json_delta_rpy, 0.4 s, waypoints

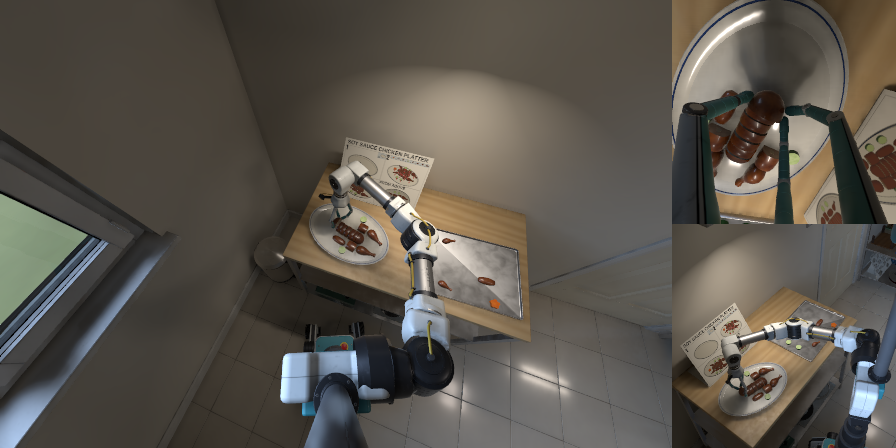R 647 -47 48, 0 0 -100, 81 -59 0, 38, tips 0 -58 201, 8 4 200, -9 5 199. Base. Camera 65 -8 1036, 48 -2 -87, -4 -100 0

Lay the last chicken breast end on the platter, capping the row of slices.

{"arm": {"position": {"x": 0.0, "y": 0.2, "z": -25.0}, "grip": 0.13, "thumb": {"thumb_x": 0.0, "thumb_y": 4.5, "thumb_z": 0.1}, "index": {"index_x": 0.1, "index_y": 0.0, "index_z": 0.0}, "middle": {"middle_x": 2.2, "middle_y": -6.5, "middle_z": -1.6}}, "base": {"forward": 0.0, "left": -0.1, "turn_left": 0.0}}
